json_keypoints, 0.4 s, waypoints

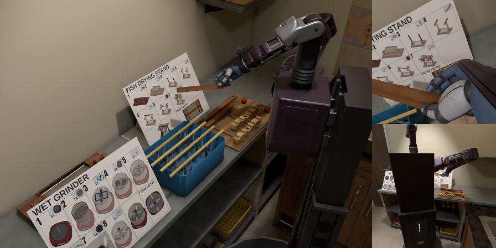R 344 -333 253, 48 71 -52, 57 -70 -43, 15, tips 13 25 104, 19 53 105, 5 52 105, -8 36 47, -18 35 43. Base. Camera 151 1041 1079, 19 -78 -60, -97 -24 1
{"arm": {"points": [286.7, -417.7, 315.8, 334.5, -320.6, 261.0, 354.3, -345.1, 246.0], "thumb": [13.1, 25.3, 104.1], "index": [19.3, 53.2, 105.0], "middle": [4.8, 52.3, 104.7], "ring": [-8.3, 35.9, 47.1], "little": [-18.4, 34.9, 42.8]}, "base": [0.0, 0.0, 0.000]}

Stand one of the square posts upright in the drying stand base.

{"arm": {"points": [311.6, -369.7, 345.9, 381.3, -278.6, 309.3, 389.7, -292.2, 296.9], "thumb": [13.8, 43.1, 98.1], "index": [19.1, 45.3, 103.0], "middle": [5.1, 43.7, 102.0], "ring": [-8.3, 36.0, 46.9], "little": [-17.9, 34.0, 43.4]}, "base": [0.0, 0.1, 0.000]}
